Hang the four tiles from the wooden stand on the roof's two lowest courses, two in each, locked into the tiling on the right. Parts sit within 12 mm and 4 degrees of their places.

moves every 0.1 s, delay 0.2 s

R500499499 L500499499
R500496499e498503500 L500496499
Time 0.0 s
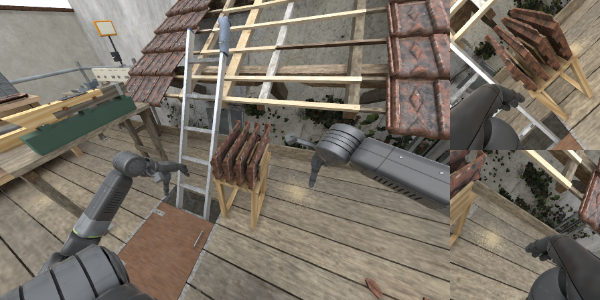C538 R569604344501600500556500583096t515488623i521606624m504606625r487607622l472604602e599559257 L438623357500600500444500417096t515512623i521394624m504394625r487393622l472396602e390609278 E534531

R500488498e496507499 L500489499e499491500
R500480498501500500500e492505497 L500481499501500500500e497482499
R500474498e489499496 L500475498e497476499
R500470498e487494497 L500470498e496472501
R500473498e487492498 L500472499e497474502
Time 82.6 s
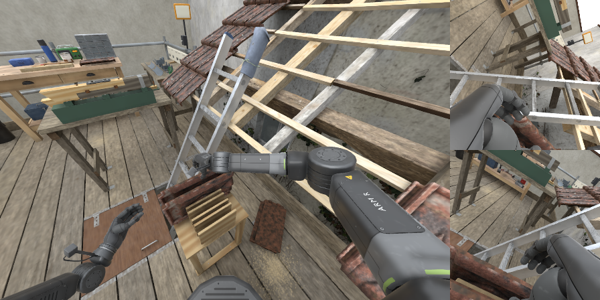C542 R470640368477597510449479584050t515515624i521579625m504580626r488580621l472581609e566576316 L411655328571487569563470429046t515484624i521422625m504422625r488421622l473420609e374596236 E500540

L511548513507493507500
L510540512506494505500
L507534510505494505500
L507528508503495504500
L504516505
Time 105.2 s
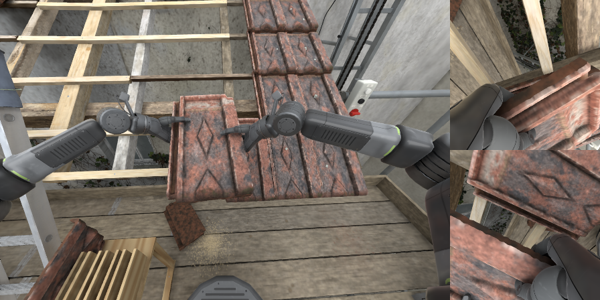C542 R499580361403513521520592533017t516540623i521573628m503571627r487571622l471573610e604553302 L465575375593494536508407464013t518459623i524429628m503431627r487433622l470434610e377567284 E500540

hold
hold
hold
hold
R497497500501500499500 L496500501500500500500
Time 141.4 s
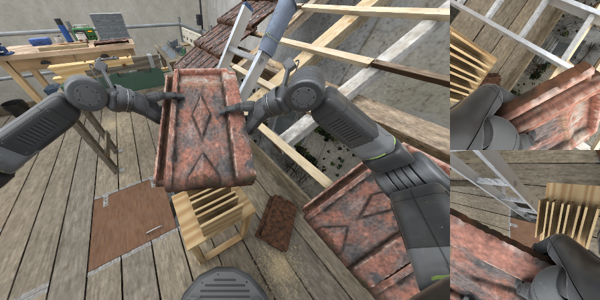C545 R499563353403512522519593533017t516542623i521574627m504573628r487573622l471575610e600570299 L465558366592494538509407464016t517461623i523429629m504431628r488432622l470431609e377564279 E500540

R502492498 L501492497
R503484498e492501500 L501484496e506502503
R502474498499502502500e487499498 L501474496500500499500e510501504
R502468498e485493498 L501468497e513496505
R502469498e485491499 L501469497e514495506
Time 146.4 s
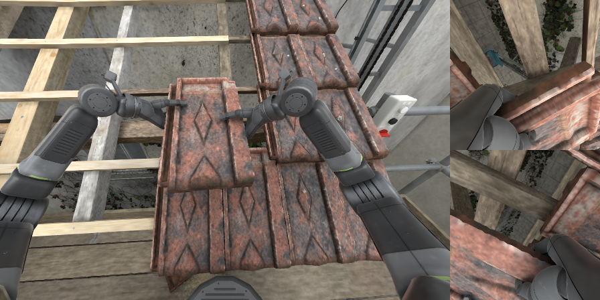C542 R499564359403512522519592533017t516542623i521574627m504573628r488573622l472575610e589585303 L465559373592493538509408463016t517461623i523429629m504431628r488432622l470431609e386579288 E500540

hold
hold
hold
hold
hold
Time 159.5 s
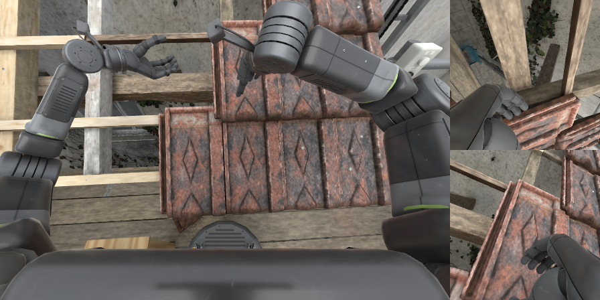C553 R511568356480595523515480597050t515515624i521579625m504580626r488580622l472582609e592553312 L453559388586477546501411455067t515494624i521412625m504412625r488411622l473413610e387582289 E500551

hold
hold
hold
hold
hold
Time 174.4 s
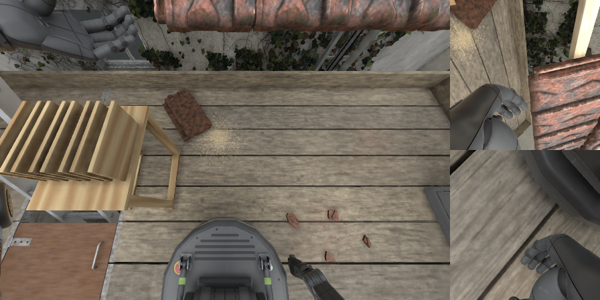C569 R599737185565576506425565492050t515515624i521579625m504579626r488580622l472582609e587609173 L453536331586477546501411455067t515494624i521412625m504412625r488411622l473413610e380578251 E500540

hold
B500500502
B500501509
B500502519
B500503529
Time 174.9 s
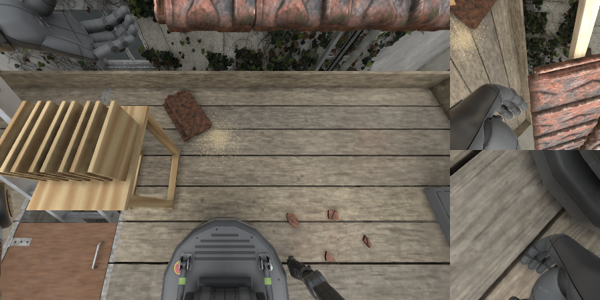C569 R599739184564577509424564489050t515515624i521579625m504579626r488580622l472582609e587610175 L453536331586477546501411455067t515494624i521412625m504412625r488411622l473413610e380578251 E500540

B500503538
B500504547
R500500500 B500505556
B499506563
B499506568
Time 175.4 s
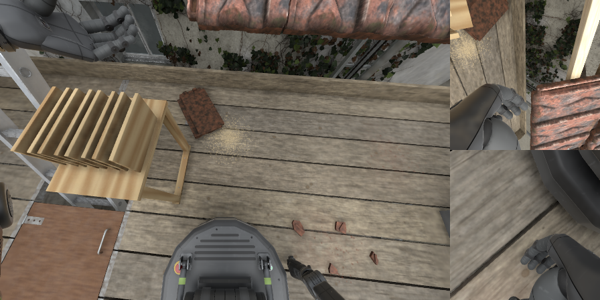C569 R599739184564577509424564489050t515515624i521579625m504579626r488580622l472582609e587610175 L453536331586477546501411455067t515494624i521412625m504412625r488411622l473413610e380578251 E500540

B499506574
B500506578
B500507582
B500508583
B499508584
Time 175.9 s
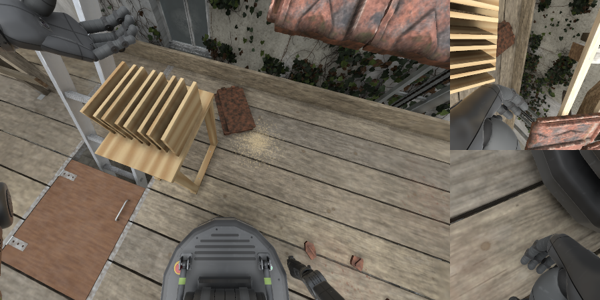C569 R599739184564577509424564489050t515515624i521579625m504579626r488580622l472582609e587610176 L453536331586477546501411455067t515494624i521412625m504412625r488411622l473413610e380578251 E500540

B499507582
B499507580
B500506577
B500506572
L501499500 B500506566
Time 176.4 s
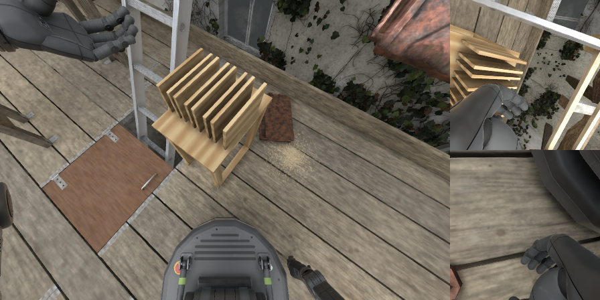C569 R599739184564577509424564489050t515515624i521579625m504579626r488580622l472582609e587610176 L453536331586477546501411455067t515494624i521412625m504412625r488411622l473413610e380578251 E500540

B499506560
B499504552
B500503543
B500503534
B500503525
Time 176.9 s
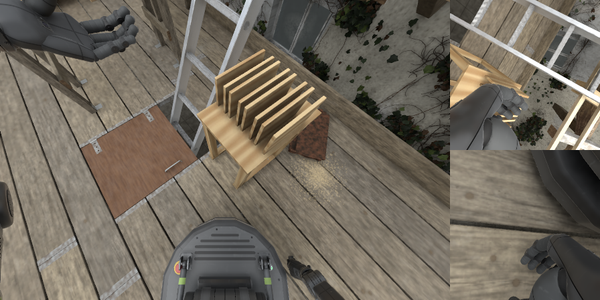C569 R599739184564577509424564489050t515515624i521579625m504579626r488580622l472582609e588610176 L453536331586477546501411455067t515494624i521412625m504412625r488411622l473413610e381578251 E500540

B500502515
B500500507
B500499506
B500498514
B500497525
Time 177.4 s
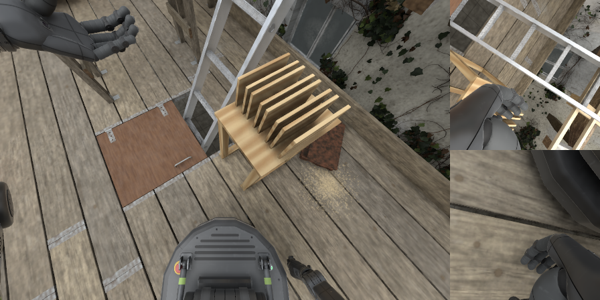C569 R599739184564577509424564489050t515515624i521579625m504579626r488580622l472582609e588610176 L453536331586477546501411455067t515494624i521412625m504412625r488411622l473413610e381578251 E500540

B500496536
B500495545
B499494552
B499493559
B500493566
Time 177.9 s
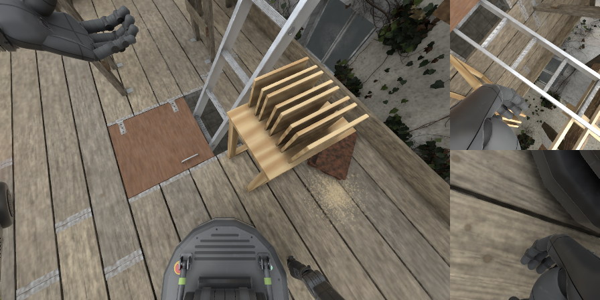C569 R599739184564577509424564489050t515515624i521579625m504579626r488580622l472582609e587610175 L453536331586477546501411455067t515494624i521412625m504412625r488411622l473413610e380578251 E500540

B500492572
B500492576
B500491580
B500491582
B500490584
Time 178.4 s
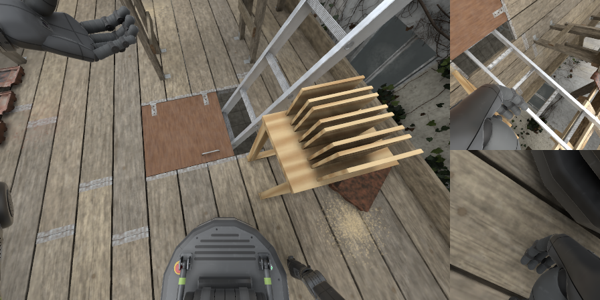C569 R599739184564577509424564489050t515515624i521579625m504579626r488580622l472582609e587610175 L453536331586477546501411455067t515494624i521412625m504412625r488411622l473413610e380578251 E500540

B500491583
B500491581
B500492579
B500492575
B499492570
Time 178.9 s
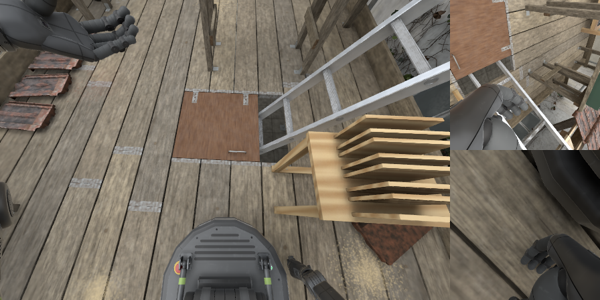C569 R599739184564577509424564489050t515515624i521579625m504579626r488580622l472582609e587610176 L453536331586477546501411455067t515494624i521412625m504412625r488411622l473413610e380578251 E500540

B499493564
B500494557
B500495549
B500495541
B500496530
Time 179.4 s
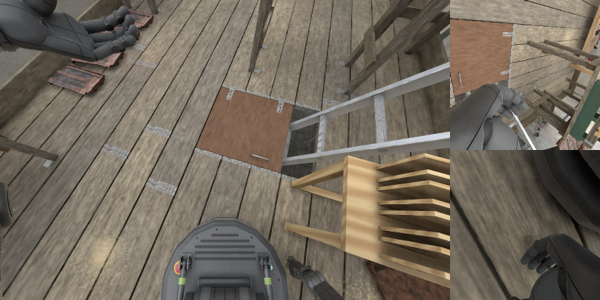C569 R599739184564577509424564489050t515515624i521579625m504579626r488580622l472582609e587610176 L453536331586477546501411455067t515494624i521412625m504412625r488411622l473413610e380579251 E500540

B500497522
B500499511
hold
hold
hold
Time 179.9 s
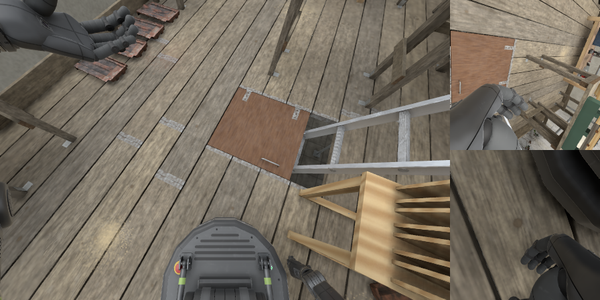C569 R599739184564577509424564489050t515515624i521579625m504579626r488580622l472582609e587610176 L453536331586477546501411455067t515494624i521412625m504412625r488411622l473413610e380578251 E500540

hold
hold
B497495500
B493486500
B488476500
B483467501
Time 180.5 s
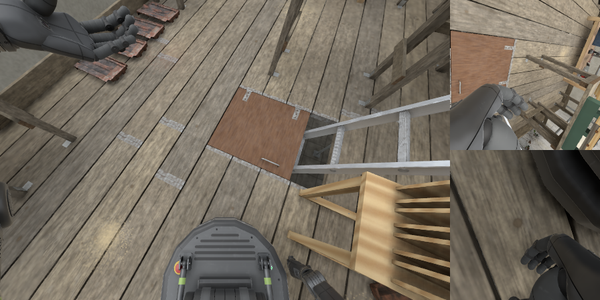C569 R600739184564577509424564489050t515515624i521579625m504579626r488580622l472582609e588610175 L453537331586477546501411455067t515494624i521412625m504412625r488411622l473413610e381578250 E500540

B478458501
B474451501
B472446500
B470442500
B468439501
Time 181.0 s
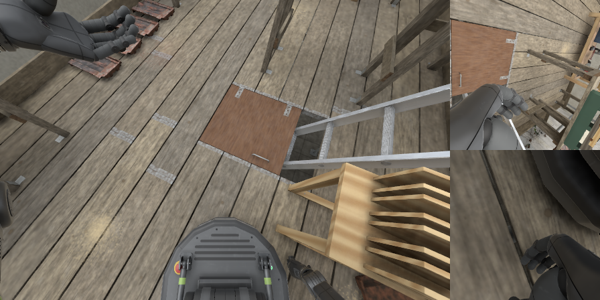C569 R600739184564577509424564489050t515515624i521579625m504579626r488580622l472582609e588610175 L453536331586477546501411455067t515494624i521412625m504412625r488411622l473413610e381578251 E500540

B468439501
B469440501
B471443500
B473447501
B475453500
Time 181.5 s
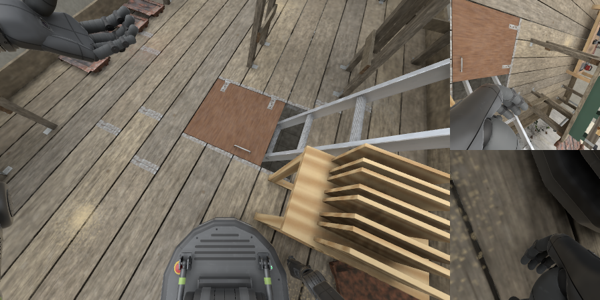C569 R600739184564577509424564489050t515515624i521579625m504579626r488580622l472582609e588610175 L453536331586477546501411455067t515494624i521412625m504412625r488411622l473413610e381578250 E500540

B479460501
B484470500
B489479500
B493488499
hold
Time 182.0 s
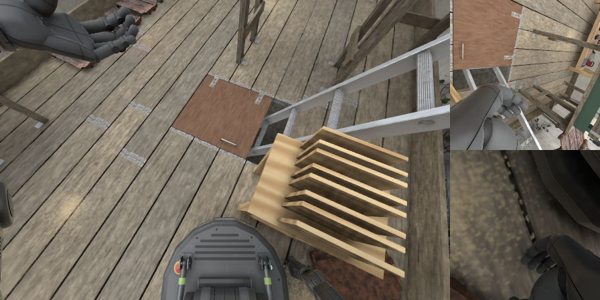C568 R599740185563577509424564489050t515515624i521579625m504579626r488580622l472582609e587610177 L453536331586477546501411454067t515494624i521412625m504412625r488411622l473413610e380579252 E500540

hold
hold
hold
hold
hold
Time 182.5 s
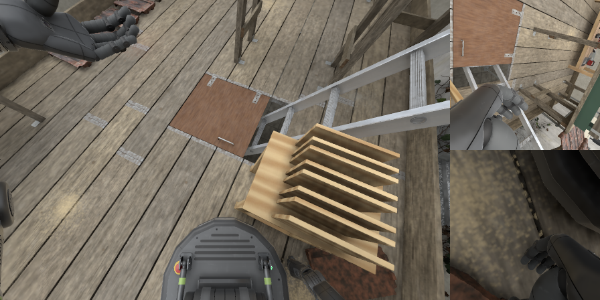C569 R600739185564576509424564489050t515515624i521579625m504579626r488580622l472582609e588610176 L453537332586477546501411455067t515494624i521412625m504412625r488411622l473413610e382579252 E500540

hold
B500499500
B496491500
B489477500
B484465500
B482462499
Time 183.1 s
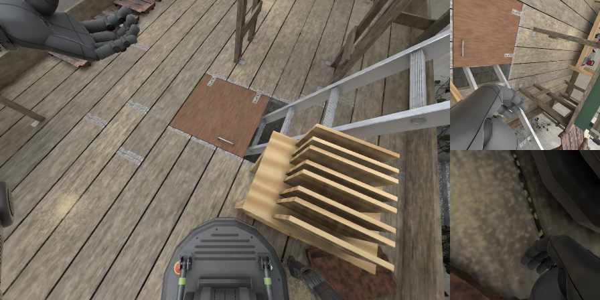C569 R601739184564576509424565489050t515515624i521579625m504579626r488580622l472582609e589610176 L453537331586477546501411455067t515494624i521412625m504412625r488411622l473413610e382579251 E500540

B485469499
B492483500
hold
hold
hold
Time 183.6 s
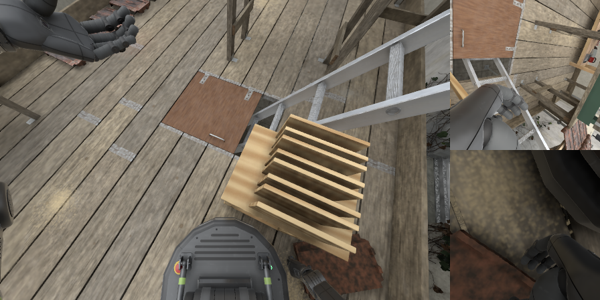C568 R598740185563577509424564489050t515515624i521579625m504579626r488580622l472582609e586610176 L452536331586478546502411455067t515494624i521412625m504412625r488411622l473413610e379579252 E500540

hold
hold
hold
hold
R500505506501500496500
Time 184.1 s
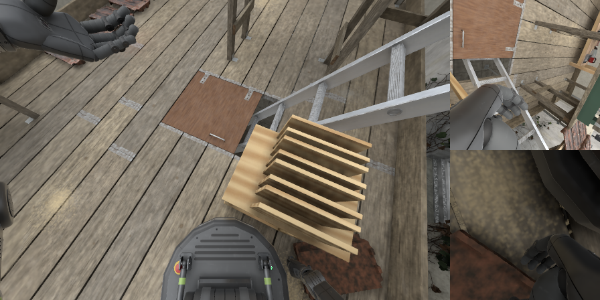C569 R599739184564577509424564489050t515515624i521579625m504579626r488580622l472582609e587610176 L453536331586477546501411455067t515494624i521412625m504412625r488411622l473413610e380578251 E500540

R499509509502500492500
R497512511502500490500
R497511507501500490500
R498509506501500492500
R500507503500500495500
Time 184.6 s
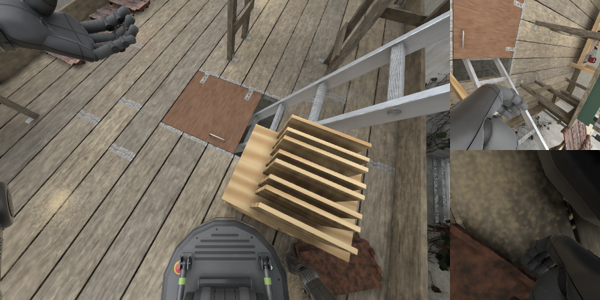C569 R600742187570570510430571490050t515515624i521579625m504579626r488580622l472582609e577614177 L453536331586477546501411455067t515494624i521412625m504412625r488411622l473413610e380578251 E500540

R503504502
R505502502500500499500
hold
hold
hold
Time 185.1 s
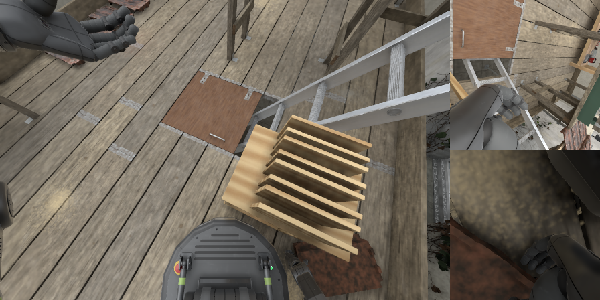C569 R601745189576564511436577491050t515515624i521579625m504579626r488580622l472582609e568619182 L453536331586477546501411455067t515494624i521412625m504412625r488411622l473413610e381578251 E500540

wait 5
Rt502515500i501494501m500492501r499492501l499488501
Rt501518500i502494501m499493501r499493501
Rt503528494i502494502m499492501r499493501l499489500
Rt504528491i501494501m500491499r500492500l501490500
Rt504525490i500493500m500491499r500492500
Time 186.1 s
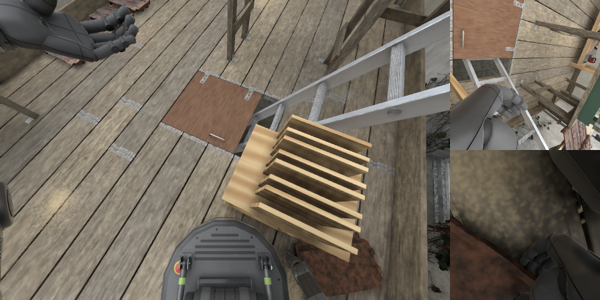C569 R601745189576564511436577491033t516526625i522575626m504574626r487575622l471572610e568619183 L453536331586477546501411455067t515494624i521412625m504412625r488411622l473413610e381578251 E500540

Rt504526488i499491499m500490498r499491500
Ri499490499
Ri499491499
Rt504526487
hold
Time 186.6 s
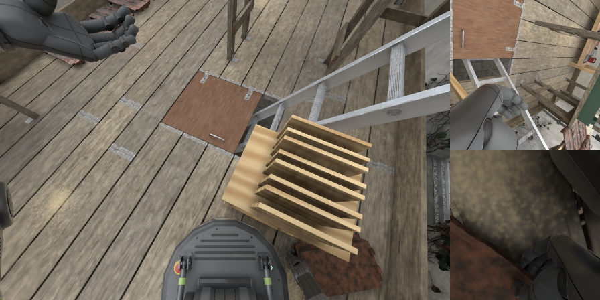C569 R601745189575565511436576490017t517538623i523571627m503569627r486573624l472562610e569619183 L453536331586477546501411455067t515494624i521412625m504412625r488411622l473413610e381578251 E500540

hold
R502496501
R502493501501501500500
R503490502501501501500
R502487501500502502500
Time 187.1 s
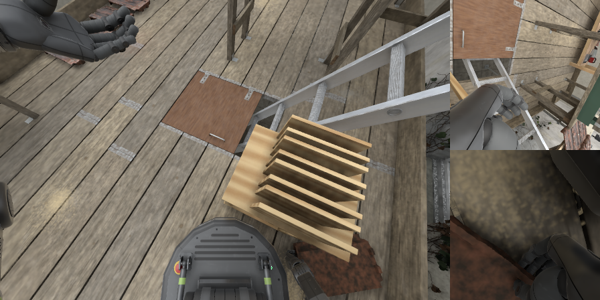C569 R601745189575565512436576489017t517539622i522572628m503570628r485574624l472562610e569619182 L453536331586477546501411455067t515494624i521412625m504412625r488411622l473413610e381578251 E500540

R502485500500502502500
R502484498500501502500
R502484499500501502500
R502486499500501502500
R500486499m501487496
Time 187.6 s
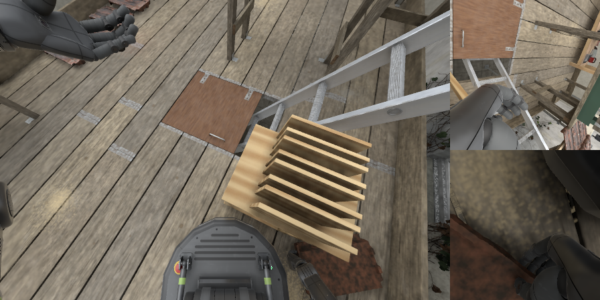C569 R601741190572569511432573489018t517541622i523575628m503573628r485576625l472562610e578614176 L453536331586477546501411455067t515494624i521412625m504412625r488411622l473413610e380578251 E500540

Rr501488498
hold
hold
hold
B499504501
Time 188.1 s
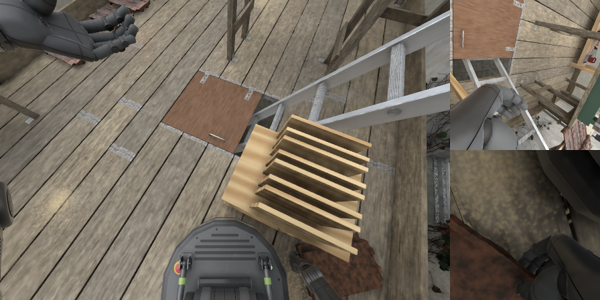C569 R601737190570571511430570488018t517541622i523575628m503573628r485576625l472562610e583610173 L453536331586478546501411455067t515494624i521412625m504412625r488411622l473413610e380578251 E500540

B494516505
B489531509
B485541512
B485541512
B488532510
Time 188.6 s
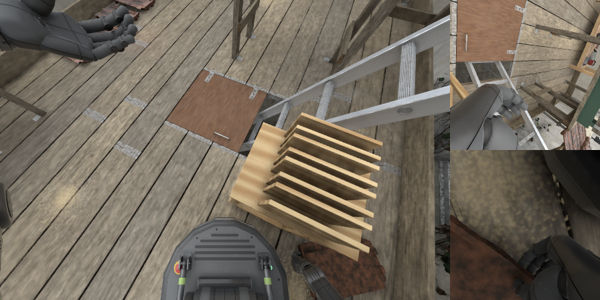C569 R603737189570570511431571488019t518539623i523574628m503572628r485574624l472562610e585610173 L452536331586478546501411455067t515494624i521412625m504412625r488411622l473413610e382578251 E500540

B494516505
hold
hold
hold
hold
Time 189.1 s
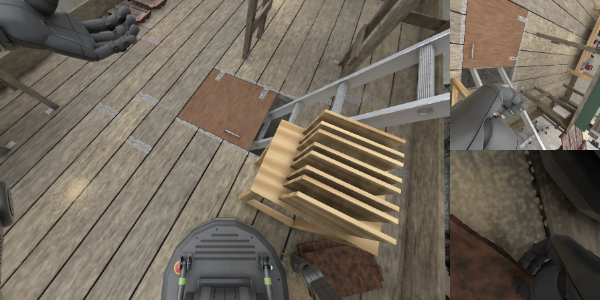C569 R602737190570571511430571488019t518540623i523574628m503573629r485574624l472562610e583611174 L453536331586477546501411455067t515494624i521412625m504412625r488411622l473413610e381579252 E500540

hold
hold
hold
R499497499
hold
R500497499500502499500
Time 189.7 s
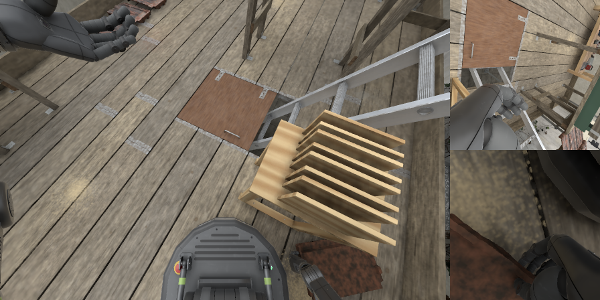C569 R602737190570571511430571489018t517540622i523574628m503573629r485575624l472562610e583611173 L453536331586477546501411455067t515494624i521412625m504412625r488411622l473413610e381579251 E500540

R500494500500500501500
R501489501500500502500
R502483501500500503500
R503480501499501503500
R504478501499501504500
R505478501500501505500
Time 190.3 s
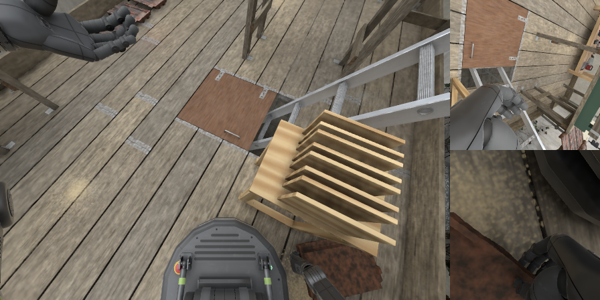C569 R602734190567573512428568487018t518541622i523575628m503573629r485575624l472562610e588607172 L453536331586477546501411455067t515494624i521412625m504412625r488411622l473413610e381579251 E500540

R505480500500501504500
R503488500
hold
hold
hold
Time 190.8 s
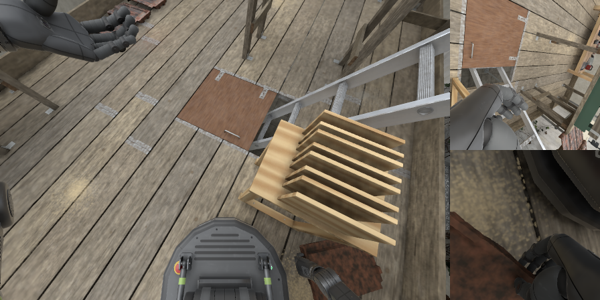C569 R603726191561578511423562487018t518541622i523575628m503573629r484575624l472562610e599599171 L453536331586477546501411455067t515494624i521412625m504412625r488411622l473413610e381579251 E500540

hold
R503497499 B501500499
B502501497
R505497498499500499500 B504502495
R506497498 B506504492
R507497498500499498500 B509504490
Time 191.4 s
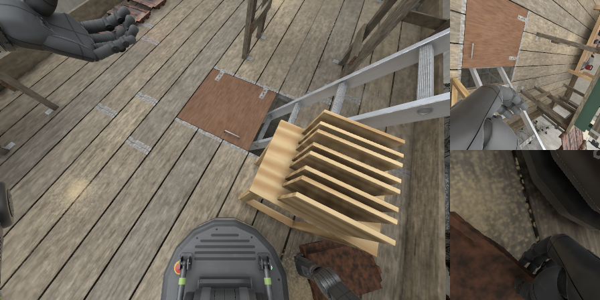C569 R603726191561578511423562487018t517541622i523575628m503573629r484575625l472562610e599600171 L453536331586477546501411455067t515494624i521412625m504412625r488411622l473413610e381579251 E500540

R508497497500498498500 B510505488
R509497497500498499500 B511506486
R509498498500498499500 B512507484
R509498498499498498500 B513507484
R509498498499498498500 B514506483
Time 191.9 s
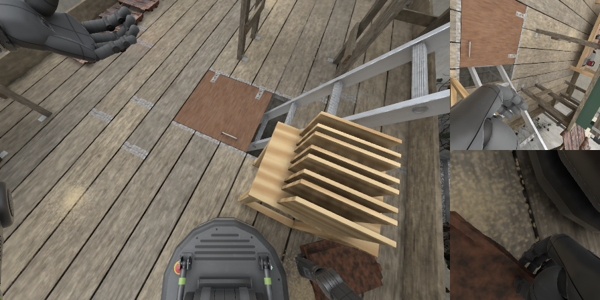C569 R605726191560579514423562484018t518541622i523575628m503573629r484575625l472562610e601599172 L453536332586477546501411455067t515494624i521412625m504412625r488411622l473413610e381579252 E500540

R510497498500498498500 B515506482
R510497498500497499500 B515506481
R511497498500497499500 B514507481
R510497498500498498500 B513507483
R510497498500498498500 B513506484
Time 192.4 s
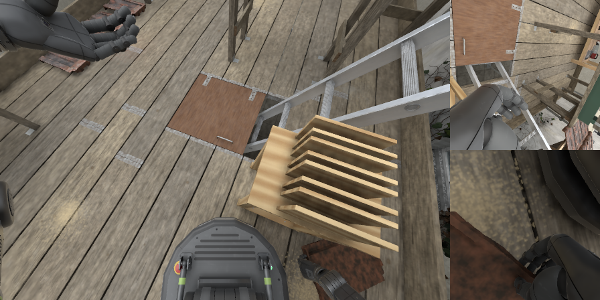C569 R607726190559579517424562479018t518542622i523575628m503573629r484575625l472562610e603598173 L453536331586477546501411455067t515494624i521412625m504412625r488411622l473413610e381579252 E500540

R509497498500498498500 B512506485
R509497499500498498500 B511505486
R508496499 B509505489
R508496499500500498500 B507504491
R507496499500500498500 B506504493
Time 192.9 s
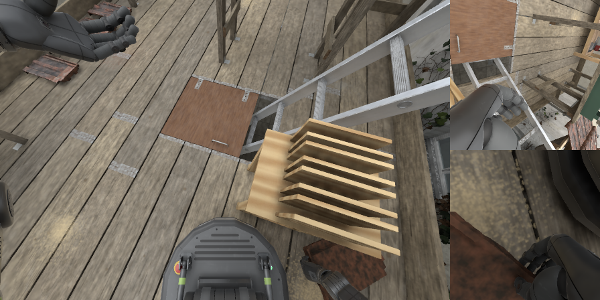C569 R610726189558579521426562474018t518542622i523575628m503574629r484575624l472562610e604597174 L453536331586478546501411455067t515494624i521412625m504412625r488411622l473413610e380578251 E500540

R506496499 B504502495
hold
R505496500500501498500 B501501499
R506496500500500498500 B500501499
R506496502 B500502497
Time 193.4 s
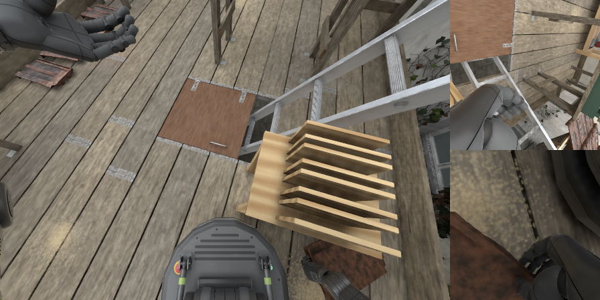C569 R611726189558579522426562473018t518542622i523575628m503574629r484575624l472562610e605597175 L453536331586478546501411455067t515494624i521412625m504412625r488411622l473413610e380578250 E500540

R507496502500500498500 B500503495
R508496504 B501504494
R509496505500500498500 B501505493
R509496507501499498500 B501505491
R510496508501499498500 B501506489
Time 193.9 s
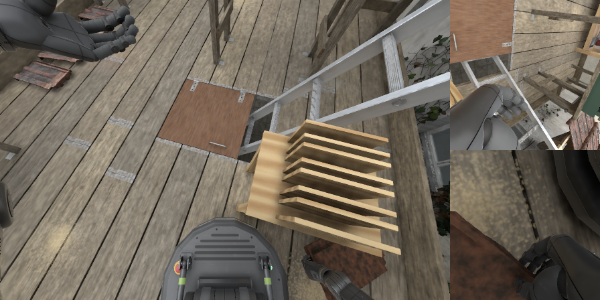C569 R612726190557579522427562471018t518542622i523576628m503574629r484575624l472562610e606597176 L453536331586478546501411455067t515494624i521412625m504412625r488411622l473413610e380578251 E500540

R511496508500499498500 B501507488
R512496510500498498500 B501508487
R512496511500498498500 B501509486
R512496511500498498500 B501509485
R512496513501498498500 B501510484
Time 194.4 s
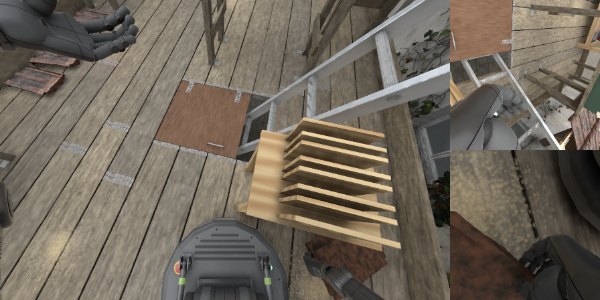C569 R615726194556579525428562469018t518542622i523576628m503574629r484575625l472562610e609597180 L453536331586478546501411455067t515494624i521412625m504412625r488411622l473413610e380578251 E500540

R513496513501497498500 B502510483
R514496514501497498500 B502511482
R514497515500497499500 B502512481
R515497516500497499500 B501512481
R514497516501497498500 B501512480
